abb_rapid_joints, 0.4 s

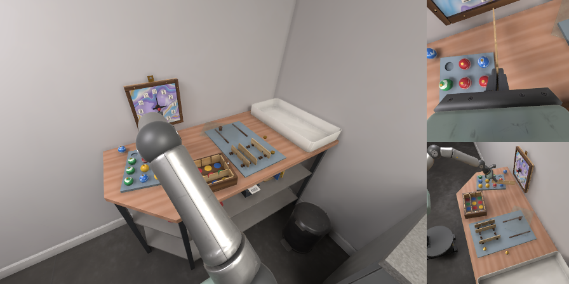R joints -18 47 -24 77 14 26 10, 785 2 138, 56 -14 -82, -25 -97 0, 3. Torso joints 531. Camera 8 109 704, 69 -37 -62, -47 -88 0
MoveAbsJ [-17.8,46.9,-24.5,76.7,14.0,25.7,9.7], vmax, fine, tool0;
g_MoveTo 2.9;
Set_torso [530.7];

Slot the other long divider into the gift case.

MoveAbsJ [-19.2,49.0,-17.7,70.4,15.6,27.0,-0.6], vmax, fine, tool0;
g_MoveTo 0.0;
Set_torso [529.6];
